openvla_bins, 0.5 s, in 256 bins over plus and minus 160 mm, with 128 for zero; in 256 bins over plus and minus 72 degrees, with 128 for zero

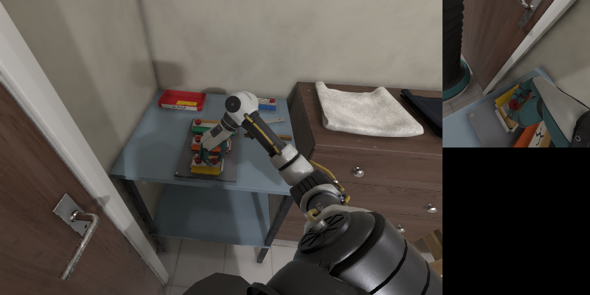R -24 44 730, -1 70 71, -93 25 -27, 18, tips 15 31 124, 24 64 125, 6 63 124, -10 40 61, -21 39 55. Base. Head -39 44. Camera 611, 2 -70 -72

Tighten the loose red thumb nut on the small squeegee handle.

129 128 128 126 192 193 8 128 128 128 128 128 128 128 128 128 128 129 125 127 129 126 128 128 128 128 128
